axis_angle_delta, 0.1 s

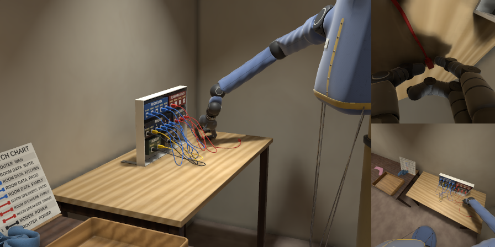R 604 -864 845, 21 -60 -78, 86 -26 43, 0, tips 0 -28 166, 15 12 178, -15 -25 119. Base. Camera 826 1847 1573, -4 -97 -23, -100 4 0

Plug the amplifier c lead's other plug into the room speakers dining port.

position: 0.0 -0.2 -0.1; rotation: 0.06 -1.00 0.02 0.5; gripper: 0.0; thumb: 0.0 0.0 0.3; index: 0.0 0.0 0.0; middle: 0.0 0.0 0.0
base: 0.0 0.0 0.0
